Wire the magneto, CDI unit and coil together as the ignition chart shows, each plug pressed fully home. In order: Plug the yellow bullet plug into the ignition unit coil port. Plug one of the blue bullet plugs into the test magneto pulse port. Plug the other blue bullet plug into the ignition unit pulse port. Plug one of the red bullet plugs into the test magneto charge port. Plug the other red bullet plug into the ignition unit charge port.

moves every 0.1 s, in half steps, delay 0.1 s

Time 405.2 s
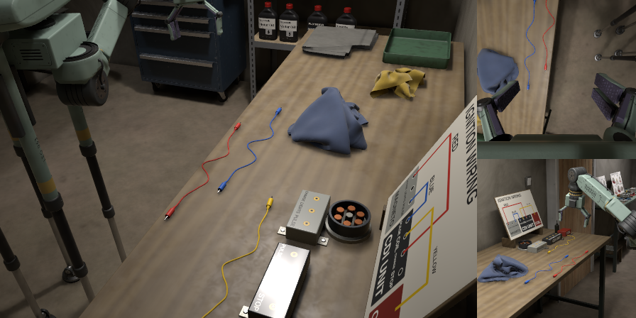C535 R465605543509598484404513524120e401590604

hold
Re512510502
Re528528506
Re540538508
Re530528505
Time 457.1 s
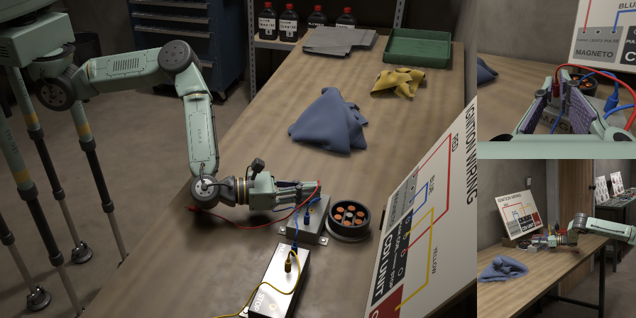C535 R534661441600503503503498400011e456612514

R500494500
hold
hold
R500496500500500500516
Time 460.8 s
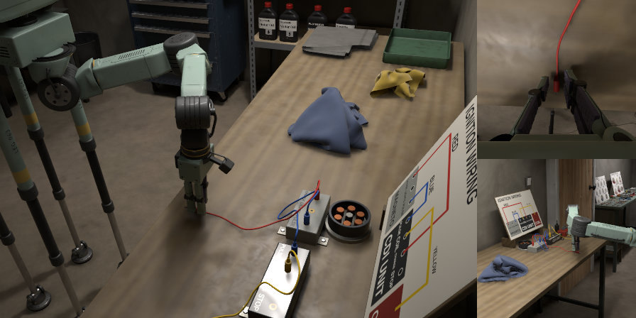C535 R468671443495600502467500406027e456612531

R498516501
hold
hold
R500502500500500500473
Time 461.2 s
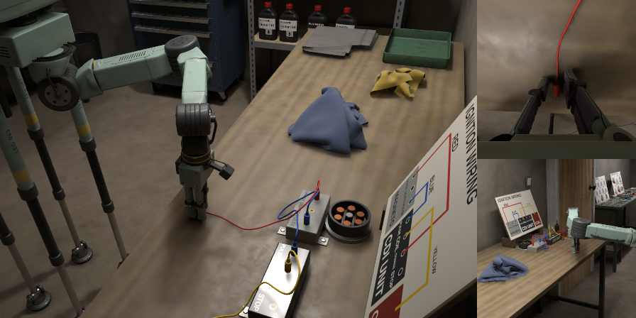C535 R468674443495600502467500406027e457614531

hold
hold
hold
hold
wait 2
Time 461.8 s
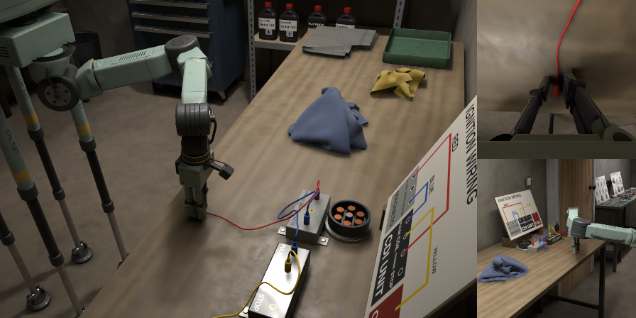C535 R468674443495600502467500406021e457614531

hold
hold
hold
R502498499
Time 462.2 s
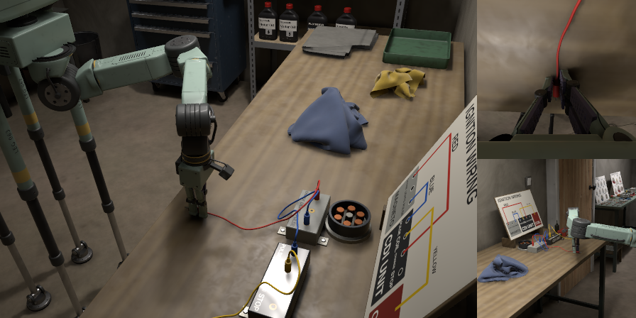C535 R468674443495600502467500406011e457614531

R502488499499498498500
R502478496498498494500
R508466485496498483500
R516458466494496471500
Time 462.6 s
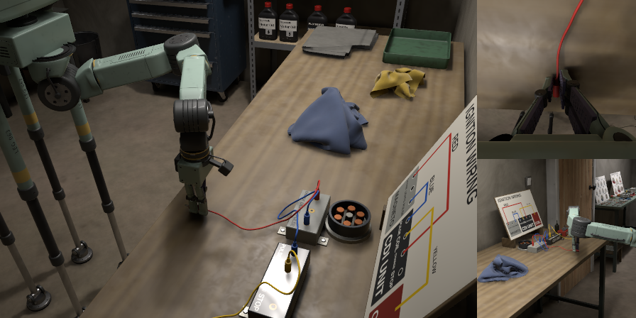C535 R468671442499600501468500405011e456613531

R528456440490494457500e492460465
R538458421488492445500e489458447
R548462402486492434500e485456426
R553464390482492426500e482468410
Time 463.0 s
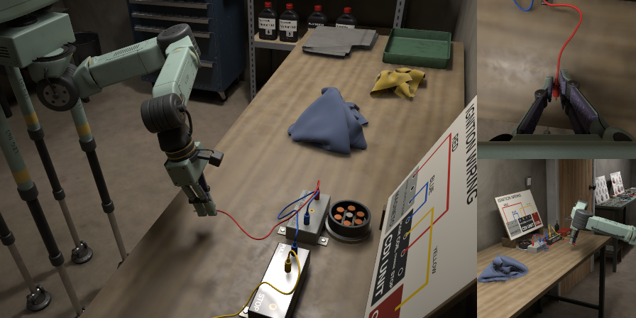C535 R476662428533594494473504404011e454604524

R554468387481492425500e487504404
R554466387481490425500e483518394
R552468388481490425500
R551466389482492423500
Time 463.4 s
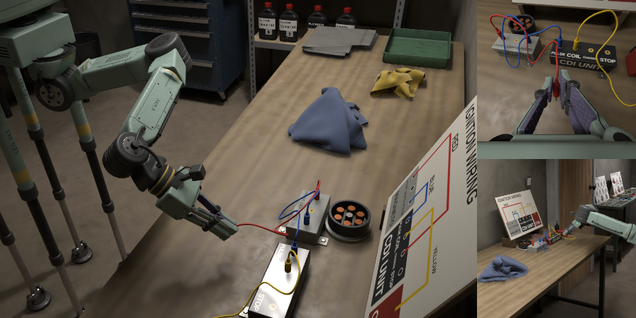C535 R487655404578562489483504402011e451603503

R548474399484492432500e453526382
R550482411485494439500e452540394
R548496433488496452500e462552417
R546514456493498467500
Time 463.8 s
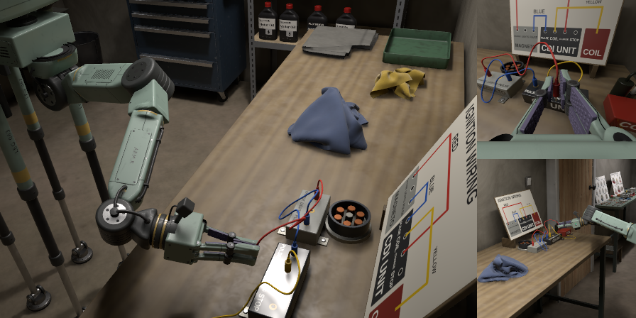C535 R498649383598518490490499401011e442609477

R543524477496500480500
R536528490
R524524498500500497500
R517516501
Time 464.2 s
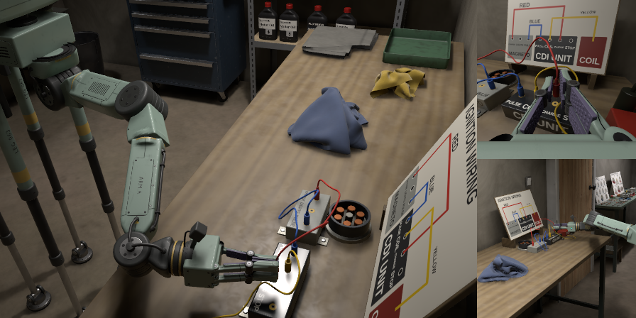C535 R506654378599506491491498400011e437619469

R508508501
R504504502
hold
hold
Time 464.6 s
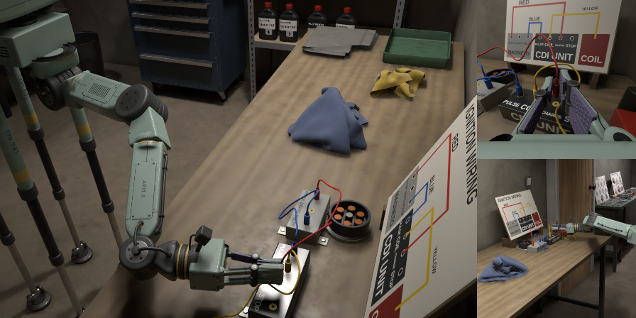C535 R508656378599505491491498400011e437621468

hold
R500506500
R501512502
R501514502
R500514500
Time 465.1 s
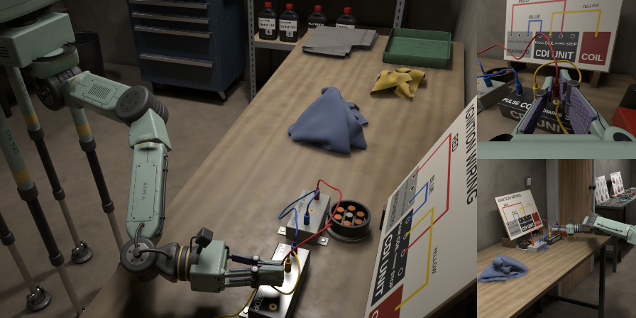C535 R508657379599506491491498400011e437621468

R500514500
R500516500
R500520500
R500524500
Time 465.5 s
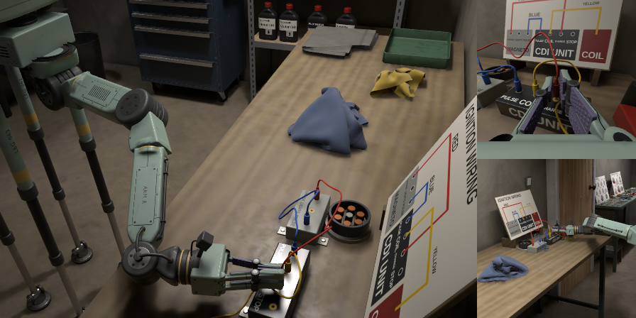C535 R508659379599505491491498400011e437623468

R500526500
R500530500
R500530500
R500520500
